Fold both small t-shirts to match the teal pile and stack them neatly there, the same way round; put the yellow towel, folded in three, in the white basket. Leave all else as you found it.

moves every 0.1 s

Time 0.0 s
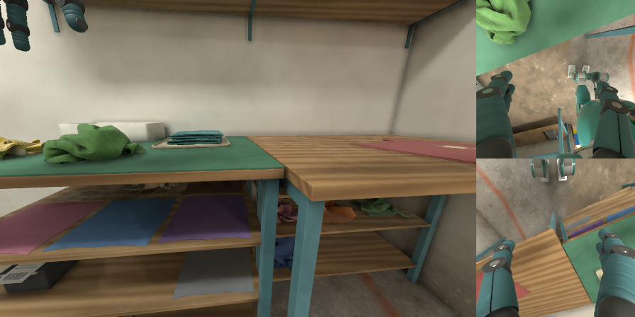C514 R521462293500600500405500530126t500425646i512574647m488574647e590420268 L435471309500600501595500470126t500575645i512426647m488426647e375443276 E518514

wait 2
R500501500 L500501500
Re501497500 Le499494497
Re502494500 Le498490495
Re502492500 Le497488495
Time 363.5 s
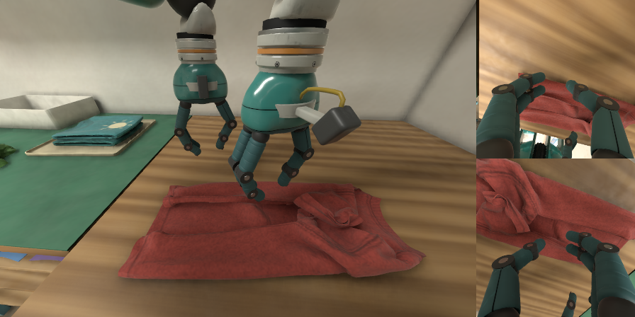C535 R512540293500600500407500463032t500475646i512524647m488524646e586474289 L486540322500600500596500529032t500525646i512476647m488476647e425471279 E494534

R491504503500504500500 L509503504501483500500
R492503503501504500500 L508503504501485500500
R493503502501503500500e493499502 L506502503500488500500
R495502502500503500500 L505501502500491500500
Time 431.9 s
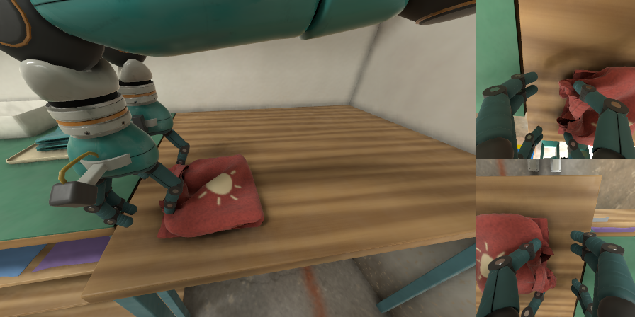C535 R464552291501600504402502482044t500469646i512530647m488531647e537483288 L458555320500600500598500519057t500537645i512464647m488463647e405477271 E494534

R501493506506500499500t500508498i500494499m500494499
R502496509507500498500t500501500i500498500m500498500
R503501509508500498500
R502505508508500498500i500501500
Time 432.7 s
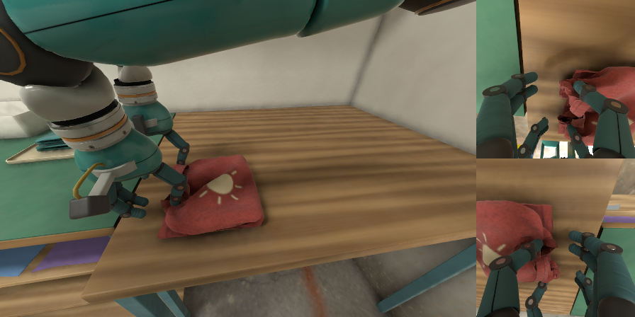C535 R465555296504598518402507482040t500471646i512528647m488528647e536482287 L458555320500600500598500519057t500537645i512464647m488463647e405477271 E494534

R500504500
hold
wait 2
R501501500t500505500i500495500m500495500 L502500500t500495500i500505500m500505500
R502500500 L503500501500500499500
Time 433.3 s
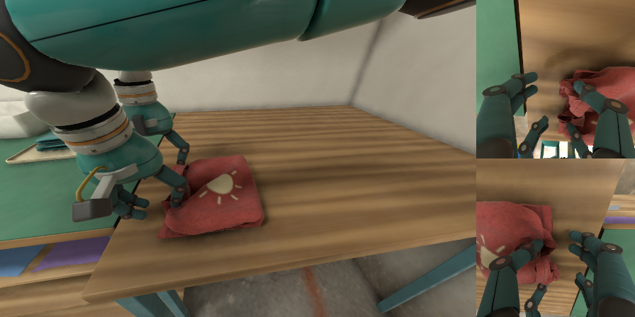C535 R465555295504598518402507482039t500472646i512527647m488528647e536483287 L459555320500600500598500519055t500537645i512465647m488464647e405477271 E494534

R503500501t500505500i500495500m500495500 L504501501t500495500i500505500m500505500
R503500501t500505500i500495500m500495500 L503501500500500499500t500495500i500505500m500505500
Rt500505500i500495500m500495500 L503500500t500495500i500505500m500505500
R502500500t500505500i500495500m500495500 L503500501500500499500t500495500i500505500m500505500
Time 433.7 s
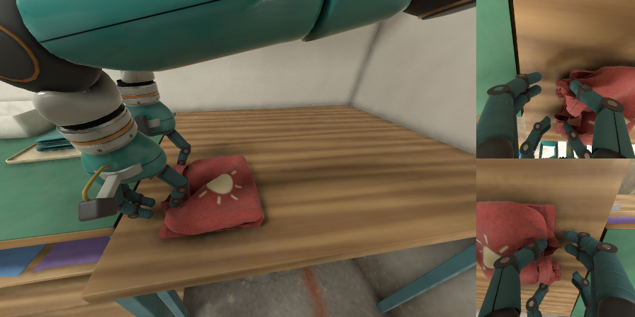C535 R466555296504598518402507482026t500479646i512521647m488521647e537483288 L460555320502600500598498519043t500530645i512471647m488470647e405478271 E494534

R503500501t500505500i500495500m500495500 L504500501t500495500i500505500m500505500
R503500501t500505500i500495500m500495500 L504501500500500499500t500495500i500505500m500505500
R503500501t500505500i500495500m500495500e501496501 L504500500500500499500t500495500i500505500m500505500
R503500500t500505500i500495500m500495500 L503500500500500499500t500495500i500505500m500505500
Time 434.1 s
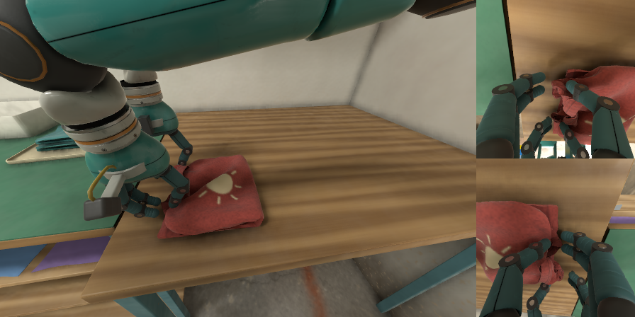C535 R467555296504598518402507482014t500484645i512516647m488516647e538482288 L462555321503600500598497518031t500524645i512477647m488476647e406478271 E494534

R502500500t500505500i500495500m500495500 L503500501500500499500t500495500i500505500m500505500
R502501500t500505500i500495500m500495500 L503501501500500499500t500495500i500505500m500505500
R503500501t500505500i500495500m500495500 L504501501500500498500t500495500i500505500m500505500
R503500501t500505500i500495500m500495500 L504501500t500495500i500505500m500505500
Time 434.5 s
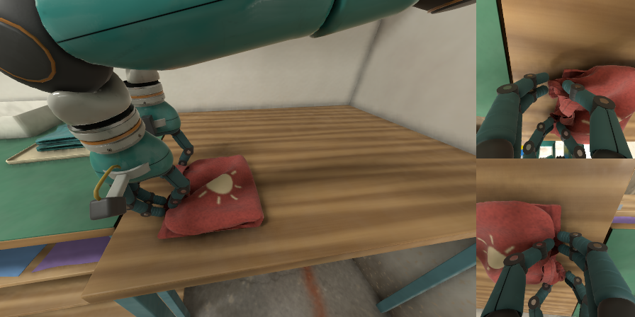C535 R469555296504598518402507482003t500490646i512510647m488510647e539482288 L463555321505600500598495519020t500519645i512482647m488481647e407479271 E494534

R502500500t500505500i500495500m500494500 L504501500t500495500i500505500m500505500
R502500500t500505500i500495500m500494500 L503500500501500499500t500495500i500505500m500505500
R503500501t500505500i500494500m500494500 L503500500t500495500i500505500m500505500
R503500501t500505500i500494500m500494500 L503500500500500499500t500495500i500505500m500505500
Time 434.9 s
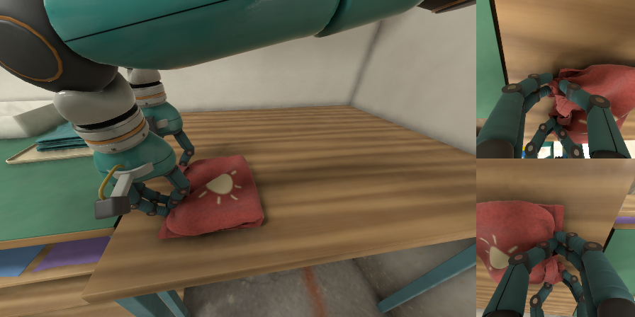C535 R470555296504598518402507482000t500495646i512506647m488505647e540482289 L465555321506600501598494518009t500513645i512488647m488487647e407479271 E494534

Rt500507497i500494497m500494497 Lt500495500i500505500m500506500
Rt500518491i500485493m500486493 Lt500495500i500505500m500506500
Rt500526483i500478488m500479488 Lt500495500i500506500m500506500
Rt500526483i500479488m500479488 Lt500495500i500506500m500507499
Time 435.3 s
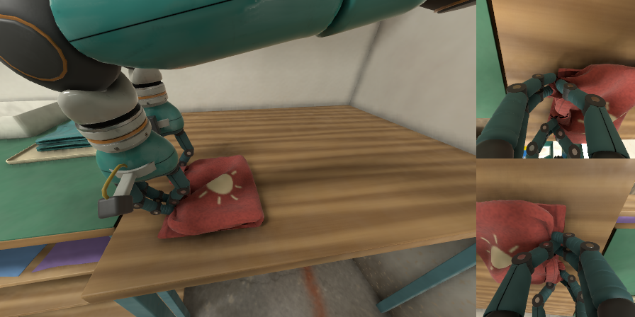C535 R470555296504598518402507482000t500500644i512501646m488501646e541482289 L465555321507600501598493519000t500508646i512493647m488491648e407479271 E494534

Lt500494500i500506500m500508499
Rt500523484 Lt500495499i500503499m500507498
Lt500487494i500509496m500513495
Lt500477486i500517491m500522489
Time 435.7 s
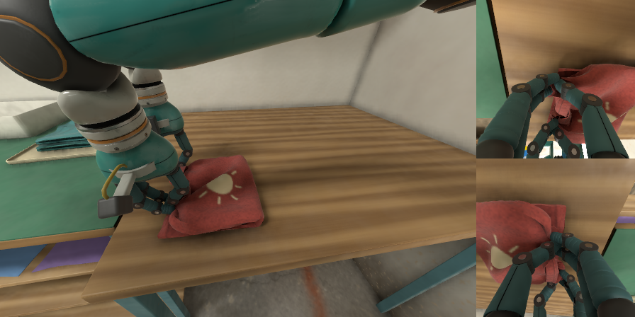C535 R470555296504598518402507482000t500502644i512499645m488499645e541482289 L465555321507600501598493518000t500506647i512498646m488491649e407479271 E494534

Lt500470481i500522488m500528485
Rt500522485
Ri500483490 Lt500472482i500518489
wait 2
R501496500 L501496501500500501500
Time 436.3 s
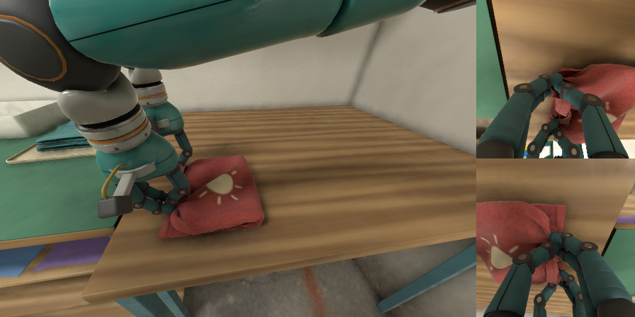C535 R470555296504598518402507482000t500502643i512498645m488499645e541482289 L465555321507600501598493518000t500505646i512502645m488492649e407479271 E494534

R502491500 L503491501
R504485500 L505485502500500502500
R506482499 L506482502499500503500
R508478500499500500500 L509478502499500504500
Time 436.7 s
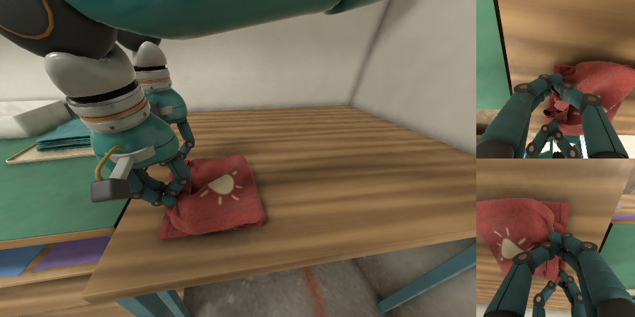C535 R472548296504598518402507482000t500502643i512498645m488499645e543479290 L467549322503600500598497518000t500505646i512502645m488492649e409476273 E494534

R511475500 L511475503500500504500
R514475501498500501500 L514475504
R516476501496500501500 L516476505
R518477501495500501500 L518478505
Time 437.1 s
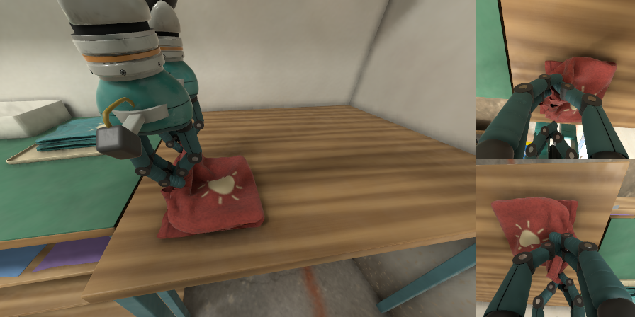C535 R478538296502599514402505482000t500502643i512498645m488499645e550473292 L473538324500600500598500519000t500505646i512502645m488492649e415471276 E494534

R520477502495500502500 L519478506
R522479503496500502500 L520479505
R523480503496500502500t500493502i500506502m500505501 L522480505
R522481503497500501500 L522482505
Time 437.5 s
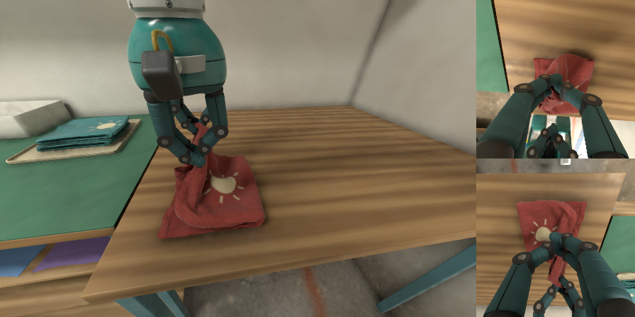C535 R487529297499600509402501482000t500500644i512500645m488501646e561469293 L482529326500600500598500518000t500505646i512502645m488492649e422466279 E494534

R522482503497500501500 L522483505
R522484503t500495502 L522483505
R524484504t500497501i500503501m500501501e523487498 L523485505
R525484504t500496501m500502501 L525485506
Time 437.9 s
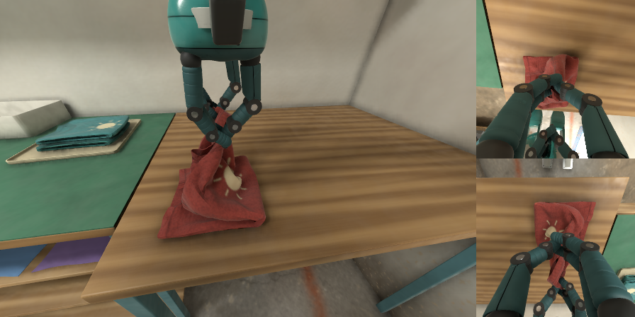C535 R497521299498600507402500482000t500500643i512500645m488502646e572465293 L492522328500600500598500518000t500505646i512502645m488492649e432463281 E494534

R524485504t500494501i500505501m500503501 L525486505
R522488504 L523488505
R519491503t500495501 L519491504
R515493502t500497501i500504502m500502501 L514494503
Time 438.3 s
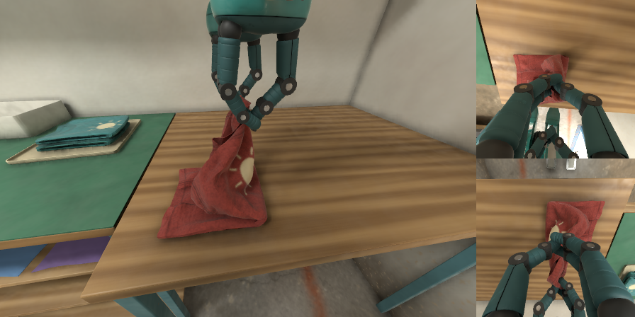C535 R506517300498600507402500481000t500499642i512500644m488502645e581461291 L501518330500600500598500518000t500505646i512502645m488492649e442460282 E494534

R511495502t500496501m500503501 L511495502
R506498501i500505502
hold
Rt500495501m500504501
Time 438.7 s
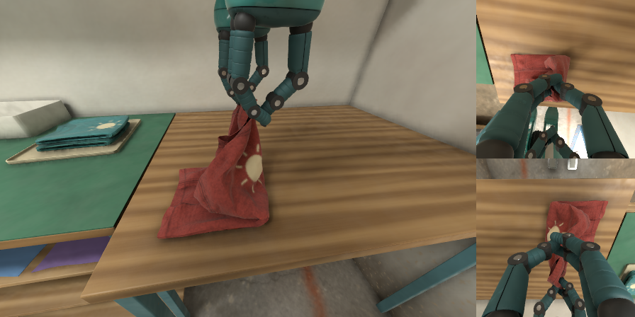C535 R509516300498600507402500482000t500498642i512500644m488501645e584461290 L503517330500600500598500518000t500505646i512502645m488492649e446460282 E494534

Ri500506502
Rt500495501 L500500500
Ri500507503m500505502
Rt500495501
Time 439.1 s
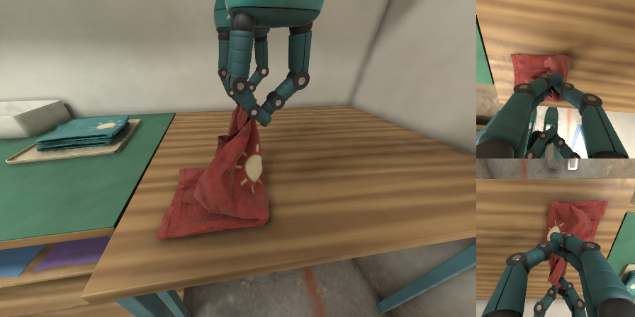C535 R509516300499600507402500482000t500498641i512500644m488501645e584461290 L503517330500600500598500518000t500505646i512502645m488492649e446460282 E494534

Rt500494501i500508503
hold
Rm500506502
Rt500495502
Rm500502501
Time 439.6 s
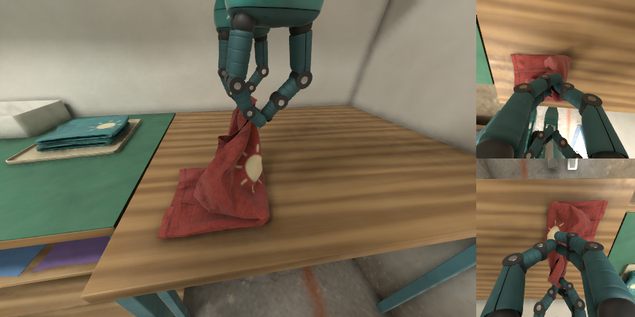C535 R509516300499600507402500482000t500493642i512507647m488507647e584461290 L503517330500600500598500518000t500505646i512502645m488492649e446460282 E494534

Rt500509497i500493497m500493497
Rt500496503i500503501m500502501
Rt500499499i500495498m500495498 L497500500 B500498499
Rt500499499i500495498m500495498 L493500499 B501496497
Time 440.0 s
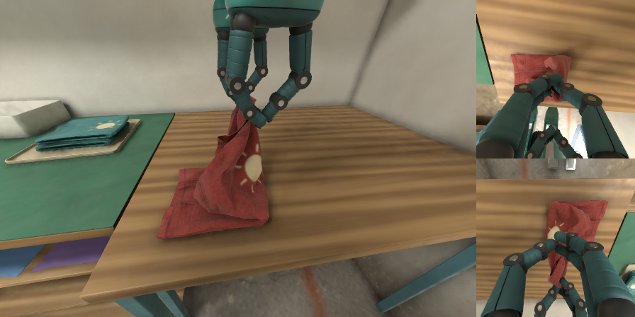C535 R509516300499600507402500482000t500492642i512505646m488504646e584461290 L502517330500600500598500519000t500505646i512502645m488492649e445460281 E494534

Rt500506496i500491496m500491496 L490500498500499500500 B501494496
Rt500514492i500486493m500486493 L487500498 B501491494
R500500500t500514492i500487493m500488493 L483500498499498500500 B501489493
Rt500490504i500506503m500505503 L481500497 B502487491
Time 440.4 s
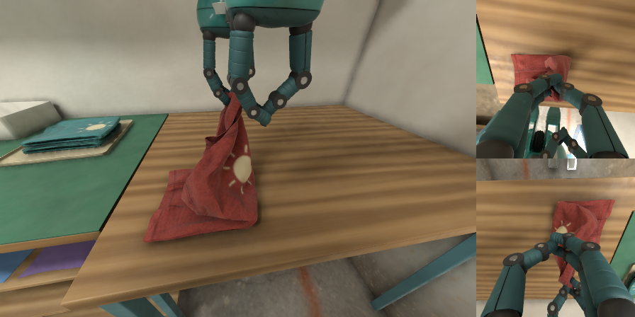C535 R508516300499600507402500482000t500495640i512500644m488500644e583461290 L496517329500600500598500521000t500505646i512502645m488492649e438460281 E494534

Rt500492504i500506503m500506503 L478500496500498500500 B502486491
Rt500493504i500506503m500506503 L476500496500498500500 B502485490
Rm500503501 L475500495500498501500 B502485490
Rt500500501i500501500 L476500494500498501500 B502485489
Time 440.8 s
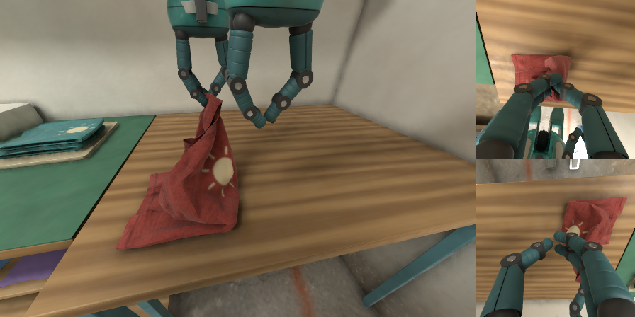C535 R508516300498600507402500482001t500487645i512506647m488505647e583461290 L486517327500600500597500523000t500505646i512502645m488492649e427459280 E494534

Rt500502501 L477500495499498500500 B502485490
Rt500499500i500499499m500499499 L478500495499498500500 B502486490
Rt500509495i500490496m500490496 L479500495500498500500 B501487491
Rt500519490i500483492m500483492 L481500496 B501488492
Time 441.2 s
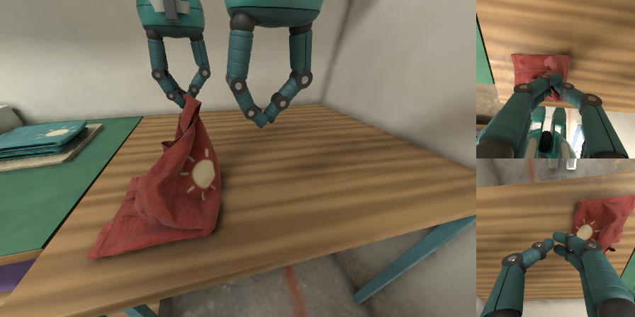C535 R508516300498600507402500482000t500491643i512501645m488501645e583461290 L476517325500600500597500526000t500505646i512502645m488492649e418459277 E494534

Rt500523486i500480489m500480489 L484500496500499500500 B501490494
Rt500516492i500487493m500487493 L488500497499499500500 B501492495
Rt500508495i500493496m500493496 L491500498 B501494496
Rt500502499i500498499m500498499 L495500499500499500500
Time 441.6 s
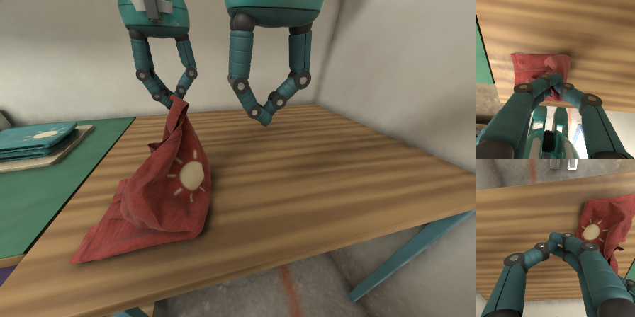C535 R508516300498600507402500482000t500494642i512499644m488499644e583461290 L472517324500600499596500527000t500505646i512502645m488492649e414459276 E494534

Rt500496501i500503501m500503501 L497500499 B501499499
Rt500495502i500504502m500504502 L496500497 B501499498
L493500495500499500500 B503498495
Rm500502501 L491500493 B505496492
